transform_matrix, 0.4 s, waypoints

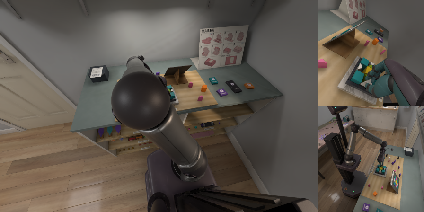R 484 40 923, 10 -1 -99, -6 -100 1, 6, tips 15 34 124, 24 54 126, 6 56 125, -10 42 59, -22 41 54. Base. Head -12 54. Camera 13 140 1418, 57 -12 -81, -20 -98 0
matrix: 0.993 -0.059 0.101 0.484 -0.058 -0.998 -0.012 0.040 0.102 0.006 -0.995 0.923; gripper: 0.006; thumb: 0.015 0.034 0.124; index: 0.024 0.054 0.126; middle: 0.006 0.056 0.125; ring: -0.010 0.042 0.059; little: -0.022 0.041 0.054
base: 0.000 0.000 0.000
head: -0.204 0.949

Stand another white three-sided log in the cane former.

matrix: 0.993 -0.059 0.102 0.484 -0.058 -0.998 -0.011 0.040 0.103 0.005 -0.995 0.908; gripper: 0.000; thumb: 0.016 0.039 0.123; index: 0.023 0.051 0.125; middle: 0.006 0.053 0.124; ring: -0.010 0.041 0.060; little: -0.021 0.040 0.054
